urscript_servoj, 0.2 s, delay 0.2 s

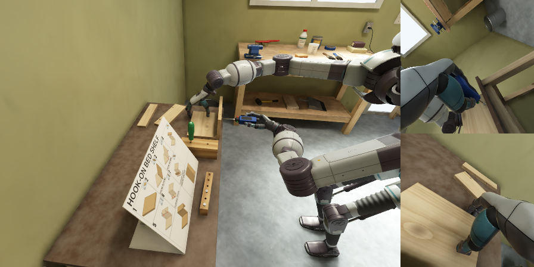R joints 111 39 -85 69 67 -60 35, 954 -271 28, -13 1 -99, 99 1 -13, 91, tips 21 2 153, 30 113 155, 6 114 154. L joints 93 10 -108 105 -41 -67 15, 648 -283 9, 100 0 2, 1 100 -3, 34, tips 25 -29 153, 27 -86 154, 6 -83 154. Torso joints 371. Base. Camera 812 788 727, 10 -78 -62, -99 -13 1
servoj([1.9407, 0.6835, -1.4893, 1.2121, 1.1728, -1.0432, 0.6031]) # right
rq_move(61) # right
set_thumb([0.021, 0.002, 0.153]) # right
set_index([0.030, 0.113, 0.155]) # right
set_middle([0.006, 0.114, 0.154]) # right
servoj([1.6294, 0.1662, -1.8814, 1.8298, -0.7148, -1.1745, 0.2631]) # left
rq_move(181) # left
set_thumb([0.025, -0.029, 0.153]) # left
set_index([0.027, -0.086, 0.154]) # left
set_middle([0.006, -0.083, 0.154]) # left
set_torso([0.371])
set_base([0.000, 0.000, 0.0000])

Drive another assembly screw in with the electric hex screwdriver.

servoj([1.9340, 0.6896, -1.4939, 1.2253, 1.1570, -1.0330, 0.6194]) # right
rq_move(92) # right
set_thumb([0.022, 0.005, 0.154]) # right
set_index([0.030, 0.107, 0.155]) # right
set_middle([0.006, 0.106, 0.154]) # right
servoj([1.6449, 0.1683, -1.8832, 1.8255, -0.6874, -1.1611, 0.2394]) # left
rq_move(213) # left
set_thumb([0.013, -0.073, 0.136]) # left
set_index([0.030, -0.053, 0.142]) # left
set_middle([0.007, -0.071, 0.150]) # left
